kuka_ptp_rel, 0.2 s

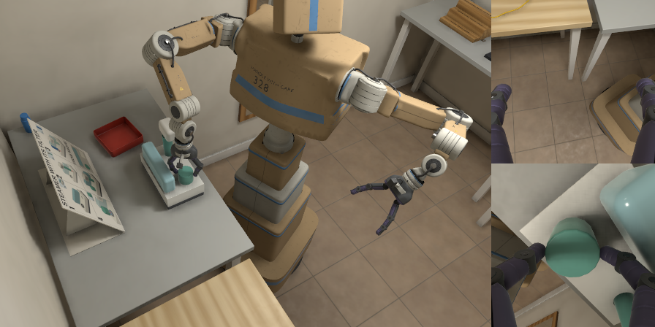R joints 104 13 -127 95 -55 10 -125, 395 -169 116, 0 0 -100, 44 -90 0, 55, tips 0 -36 146, 0 35 147. L joints 116 120 -94 126 -74 21 163, 270 451 269, 53 -42 -73, -54 -83 9, 126, tips 0 75 146, 0 -74 147. Torso joints 564. Base. Camera 1117 474 1320, -56 -31 -76, -56 83 7

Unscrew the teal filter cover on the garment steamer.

R: PTP_REL {A1 -1.74, A2 0.97, A3 3.10, A4 -0.61, A5 -3.21, A6 -1.20, A7 16.39}
R: GRIP(59.7)
